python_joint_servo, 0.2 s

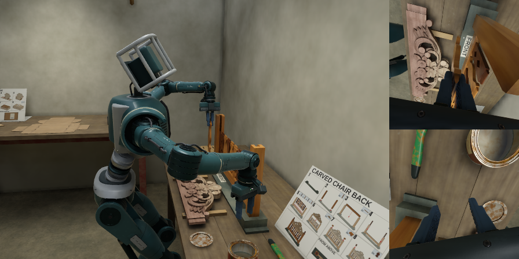R joints 89 75 -102 110 -95 78 97, 400 -370 840, 0 0 -100, -88 -48 0, 50. L joints 119 65 -108 108 -65 85 -49, 419 268 1014, 0 -25 -97, 100 -1 0, 9. Torso joints 343. Base. Camera 30 -1269 1419, 18 95 -27, 98 -19 2
right.servo_j([1.559, 1.307, -1.786, 1.917, -1.652, 1.360, 1.688])
right.gripper.move(0.050)
left.servo_j([2.085, 1.137, -1.884, 1.884, -1.137, 1.488, -0.854])
left.gripper.move(0.009)
torso.move(0.343)
base.move(0.000, 0.000, 0.000)

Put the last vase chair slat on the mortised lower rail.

right.servo_j([1.559, 1.307, -1.787, 1.916, -1.652, 1.359, 1.687])
left.servo_j([2.094, 0.999, -1.883, 1.930, -1.104, 1.401, -0.698])
left.gripper.move(0.000)
